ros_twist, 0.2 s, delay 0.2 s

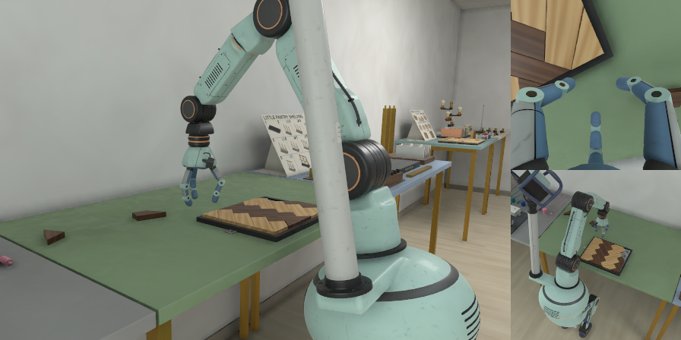R 432 -20 852, 0 -1 -100, 83 55 -1, 70, tips 0 -43 146, 37 21 147, -37 21 147. Base. Camera -373 793 1130, 59 -79 -17, -80 -60 2

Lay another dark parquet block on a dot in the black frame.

twist: {linear: {x: 0.145, y: 0.187, z: -0.028}, angular: {x: -0.04, y: -0.02, z: 0.25}}
gripper: {position: 0.070}
thumb: {thumb_x: 0.000, thumb_y: 0.000, thumb_z: 0.000}
index: {index_x: 0.000, index_y: 0.000, index_z: 0.000}
middle: {middle_x: 0.000, middle_y: 0.000, middle_z: 0.000}
cmd_vel: {linear: {x: 0.000, y: 0.000}, angular: {z: 0.00}}
